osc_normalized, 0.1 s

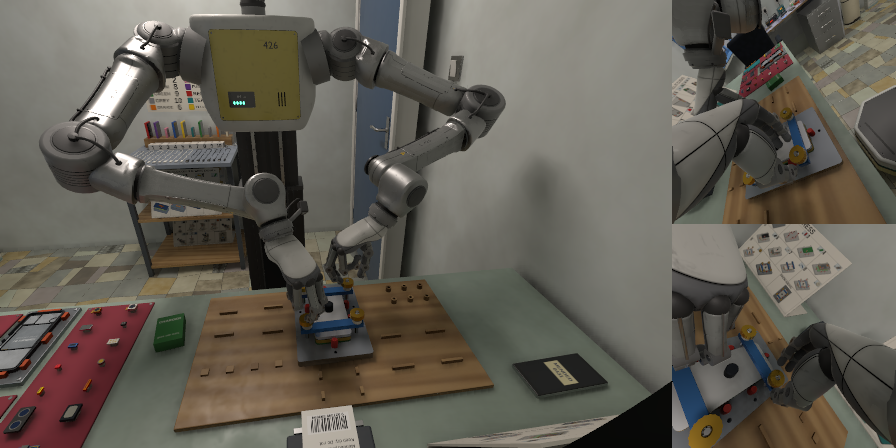R 568 82 101, 0 0 -100, 87 49 0, 36, tips 14 25 134, 25 77 135, 6 77 136, -11 44 71. L 473 190 102, 0 0 -100, -14 99 0, 36, tips 14 -24 134, 26 -77 135, 6 -76 135, -11 -44 69. Base. Camera 1088 64 544, -88 14 -45, 15 99 1

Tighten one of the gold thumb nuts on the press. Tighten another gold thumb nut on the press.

[-0.043, -0.018, 0.004, 0.004, 0.000, 0.109, 0.31, 0.000, 0.000, 0.000, 0.000, 0.000, 0.000, 0.000, 0.000, 0.000, 0.000, 0.000, 0.000, 0.042, 0.016, 0.001, 0.000, 0.003, 0.103, 0.31, 0.000, 0.000, 0.000, 0.000, 0.000, 0.000, 0.000, 0.000, 0.000, 0.000, 0.000, 0.000, 0.000, 0.000, 0.000]
